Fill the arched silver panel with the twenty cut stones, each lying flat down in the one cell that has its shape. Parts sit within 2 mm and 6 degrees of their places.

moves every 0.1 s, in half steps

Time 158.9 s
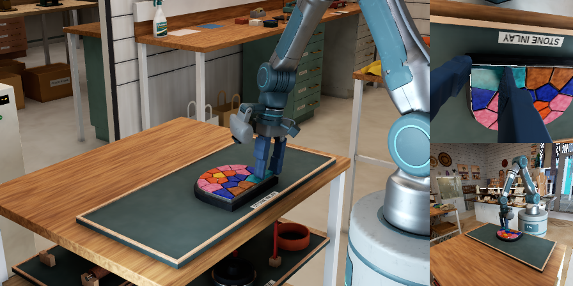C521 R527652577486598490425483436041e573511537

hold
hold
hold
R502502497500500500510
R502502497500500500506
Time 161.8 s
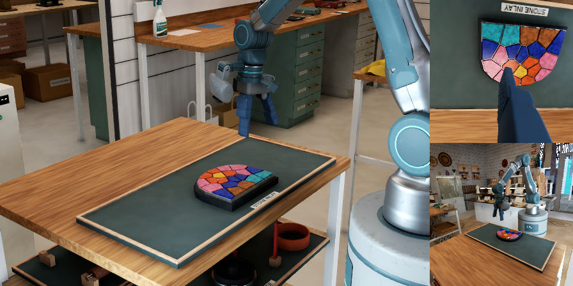C521 R517627587493599493424490435089e576507530

done
